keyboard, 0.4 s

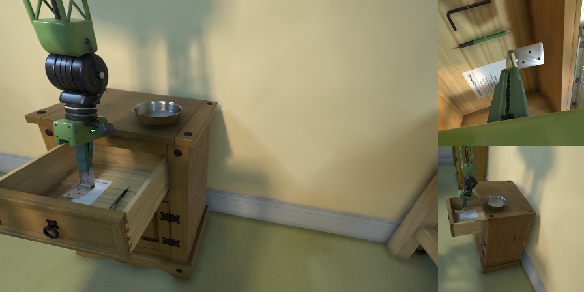R -311 344 440, -4 98 -21, -16 -21 -96, 1. Base. Camera 944, 4 48 88, 100 -8 0

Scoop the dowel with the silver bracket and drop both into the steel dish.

> d15 r86 w22 x1
